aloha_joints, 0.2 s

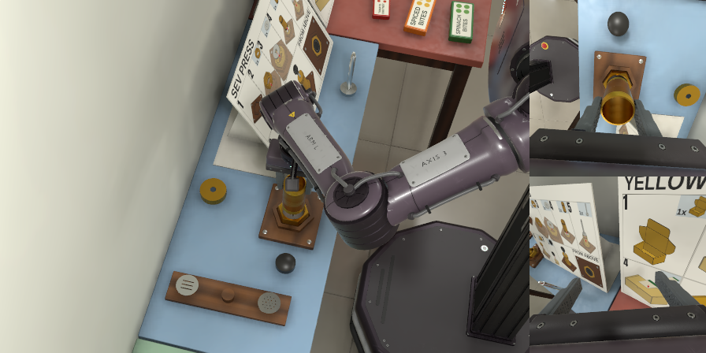R joints -12 84 -23 79 -20 39 -114, 462 -483 207, 54 54 -65, 52 -82 -25, 110. L joints 64 34 -92 89 -72 -21 52, 443 134 136, 0 -1 -100, 100 0 0, 47. Torso joints 915. Camera 329 955 1500, 11 -52 -85, -97 -22 1
[1.123, 0.595, -1.607, 1.560, -1.261, -0.359, 0.912, 0.42, -0.203, 1.460, -0.405, 1.374, -0.358, 0.683, -1.986, 1.00, 0.915]

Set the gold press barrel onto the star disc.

[1.113, 0.586, -1.612, 1.542, -1.246, -0.364, 0.900, 0.37, -0.204, 1.461, -0.405, 1.374, -0.357, 0.683, -1.986, 1.00, 0.915]
